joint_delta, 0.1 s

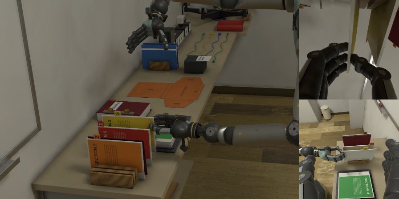R joints 86 16 -68 55 -63 32 137, 689 79 410, 1 88 -48, 100 -1 -1, 126, tips 0 -75 145, 23 74 147, 0 74 147, -23 74 147. L joints 0 38 -36 98 29 -1 -56, 634 251 150, 99 -16 0, 16 99 1, 0, tips 0 9 144, 23 -8 146, 0 -7 146, -23 -7 146. Torso joints 796. Base. Camera 157 1902 956, 26 -89 -38, -96 -26 -6

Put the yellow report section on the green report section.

R500501500501500500500500i500500500m500500500r500500500 L495516501561511462461500t500472482i500515494m500515493r500515493 B500500500
